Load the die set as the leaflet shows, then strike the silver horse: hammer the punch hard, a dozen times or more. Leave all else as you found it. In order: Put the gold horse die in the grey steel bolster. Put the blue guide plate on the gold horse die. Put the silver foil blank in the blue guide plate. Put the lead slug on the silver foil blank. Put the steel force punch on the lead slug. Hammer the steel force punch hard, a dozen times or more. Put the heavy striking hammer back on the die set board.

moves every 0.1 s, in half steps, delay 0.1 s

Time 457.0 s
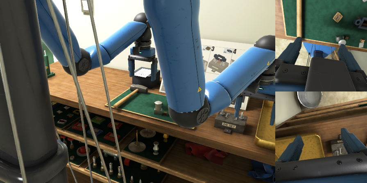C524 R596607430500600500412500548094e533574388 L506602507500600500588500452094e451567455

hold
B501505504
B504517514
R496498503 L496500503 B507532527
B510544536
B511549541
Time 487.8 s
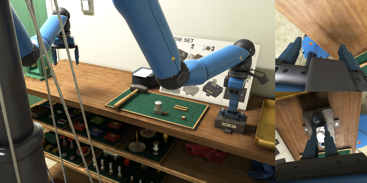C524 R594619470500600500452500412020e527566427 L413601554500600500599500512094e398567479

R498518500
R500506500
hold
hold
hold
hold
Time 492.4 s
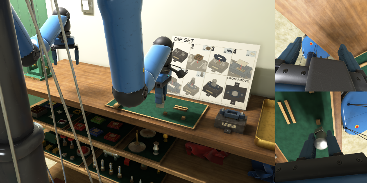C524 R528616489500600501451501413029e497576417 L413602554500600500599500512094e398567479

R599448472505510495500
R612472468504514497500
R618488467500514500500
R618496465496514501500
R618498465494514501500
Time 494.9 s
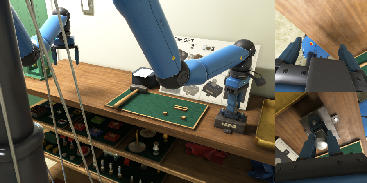C524 R594619470500600500428500431037e527566427 L413601554500600500599500512094e398566479

hold
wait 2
R500480498
R496460501502498500482
R478444516508490499500
R454444532514478496500
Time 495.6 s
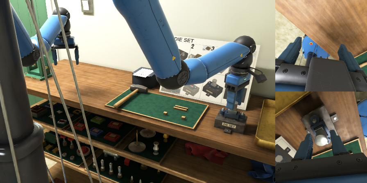C524 R594615470500600501428501431044e527566427 L413601554500600500599500512094e398566479

R429466550521466491500
R409490565528456487500
R400506573530450485500
R400512573529450481500
R400516571529452479500
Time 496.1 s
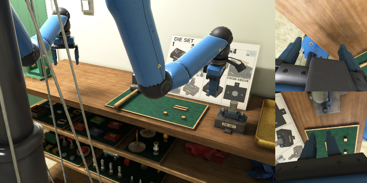C524 R574607485506597522457523413026e512573422 L413601554500600500599500512094e398567479

R402516570529454477500
R402518570528456473500
R400518571527456469500
R400516571527456467500
R402516570527460465500
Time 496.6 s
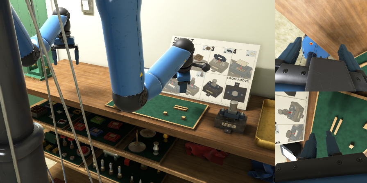C524 R544612506513584553510552415026e493577407 L413601554500600500599500512094e398566479

R402518568526462461500
R402516568526462459500
R402516568526466457500
R402516568525468455500
R409518561522472458500
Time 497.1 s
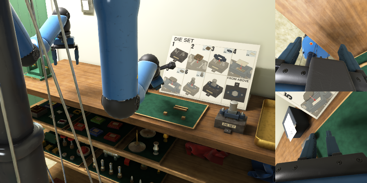C524 R520616524519565574553556437026e491577402 L413601554500600500599500512094e398566479

R419522553518476463500
R441524538514484473500
R463524522508490485500
R483514511505494491500
R494506503502498498500
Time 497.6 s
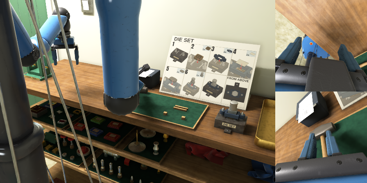C524 R501622536521547586579544457026e491577408 L413602554500600500599500512094e398567479

hold
hold
R499514508
R497530519
R495536521
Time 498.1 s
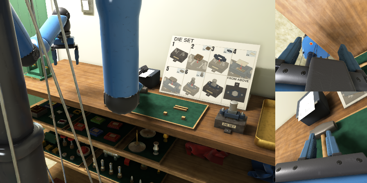C524 R501624537521546586579544457026e491577409 L413601554500600500599500512094e398567479

R493532517500500500474
R496520511
R499510504
R500504502
hold
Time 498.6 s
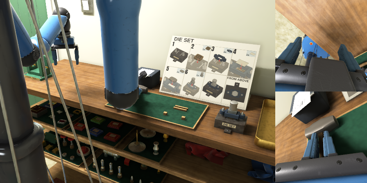C524 R500631541521546586579544457015e491576415 L413602554500600500599500512094e398567479

hold
hold
hold
hold
R498494502496502490500
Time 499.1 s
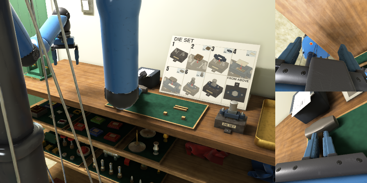C524 R500631541521546586579544457015e491576416 L413601554500600500599500512094e398566479

R496488503492502477500
R491482506483500460500
R487478508473500448500
R482476511468500440500
R478478514465498435500
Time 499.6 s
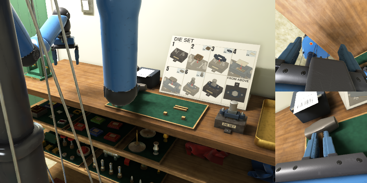C524 R498628542538550578587508451015e488575423 L413601554500600500599500512094e398567479

R474482516465498433500
R474484516463498433500
R476480514463498433500
R482468511465500435500
R499440496469506436500
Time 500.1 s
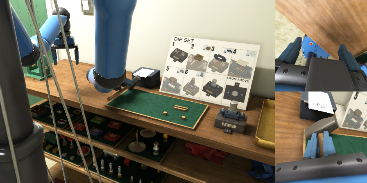C524 R492624545565542563574446460015e479569438 L413602554500600500599500512094e398567479

R521418480477510443500
R552424455486518462500
R575440435497526478500
R588454427502530486500
R588460429502530489500
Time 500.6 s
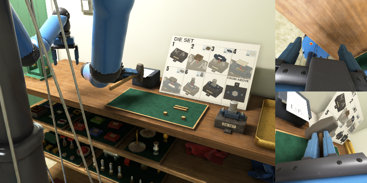C524 R504606535588521543537413466015e479569438 L413601554500600500599500512094e398566479

R588462429501530492500
R586460430501530492500
R586460430502530489500
R586460430502530489500
R588460429500530490500
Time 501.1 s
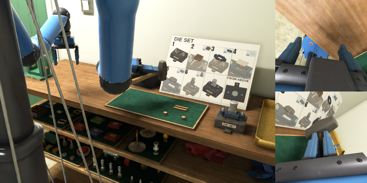C524 R526598518597515519522411459015e486573430 L413602554500600499599500512094e398566479

R590460431498530490500
R590460431499530492500
R588462431499530492500
R588460431498530490500
R588460429498530490500
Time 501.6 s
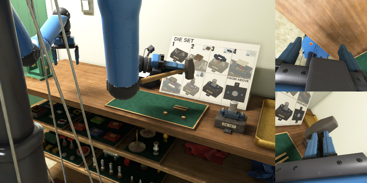C524 R553587497599509487502410457015e493574425 L413602554500600500599500512094e398567479

R588460429498530490500
R588460431497530492500
R587462435497528492500
R580466441497526492500
R561472454497520492500
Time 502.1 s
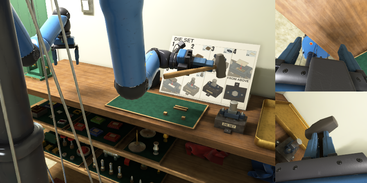C524 R578578478591503459486409462015e499574427 L413601554500600500599500512094e397567479

R543476467497514494500
R522484484
R505492495
hold
R498494500499500496500
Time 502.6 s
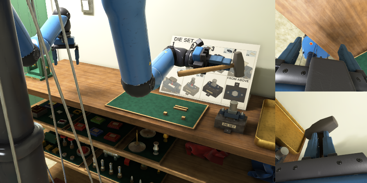C524 R586575472587500451481408465015e502573428 L413601554500600500599500512094e398567479

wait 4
R498494498
hold
R498494498
hold
hold
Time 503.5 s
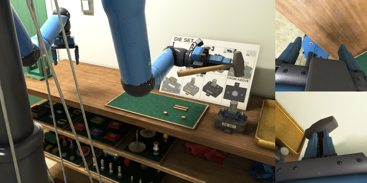C524 R586575472587500451480409465015e502573428 L413601554500600500599500512094e398567479

R515634492520500533500
R522728486534500559500
R503544493504500510500
R483342511477500459500
R494464503496502490500
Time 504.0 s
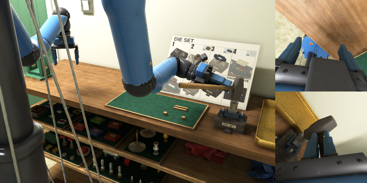C524 R588590472587516453493409458015e503573428 L413601554500600500599500512094e397566479

R511648490522500539500
R501530494503500506500
R485344506477500457500
R498468500497500492500
R513648490522502539500
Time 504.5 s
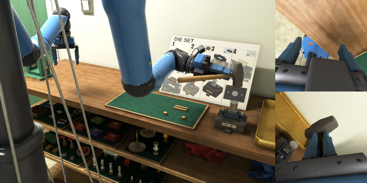C524 R587588472587515452492410458015e502573428 L413601554500600500599500512094e398566479

R501530494503502506500
R483344509477500459500
R496468503497500492500
R510650488522500539500
R503532493503500506500
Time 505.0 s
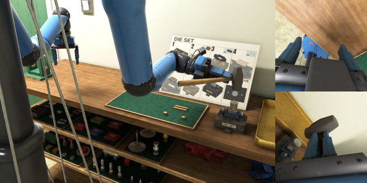C524 R588594471586520452497410456015e503573428 L413602554500600500599500512094e398566479

R485344508477500459500
R496468503497500492500
R511650490522502539500
R501532494503502506500
R483344509477500459500
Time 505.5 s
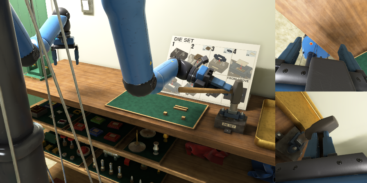C524 R588596471585520452497410456015e503573428 L413602554500600500599500512094e397567479

R496468503499500492500
R512650488522500539500
R501530492501500506500
R483344509477500459500
R496468503499500492500
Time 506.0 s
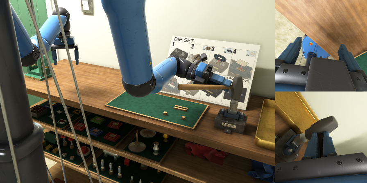C524 R587584472587510452489409460015e502573428 L413601554500600500599500512094e397567479

R513650490522502539500
R501534494501502506500
R483346509477500459500
R496468503499500492500
R512650488522500539500
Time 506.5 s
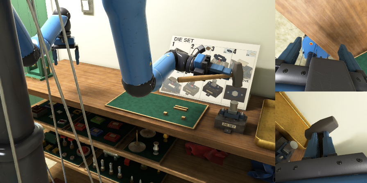C524 R587583473587509452488409460015e502573428 L413601554500600500599500512094e397567479

R501532492501500506500
R483346509477500459500
R496470503499500494500
R513650490525502541500
R501532494503502508500
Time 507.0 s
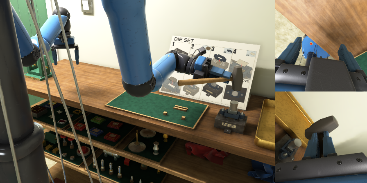C524 R588600471584526453501412453015e503573428 L413602554500600500599500512094e398567479

R483344509477500459500
R496468503499500492500
R510650488522500539500
R501530494501500506500
R485346508477500459500
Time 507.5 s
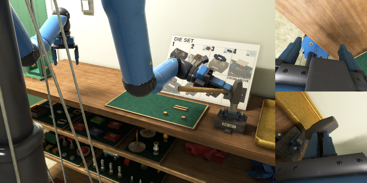C524 R588600471584525453500411454015e503573428 L413601554500600500599500512094e398567479

R496468503499500492500
R510650488522502539500
R501534494501502508500
R485346508477500459500
R496466503499500492500
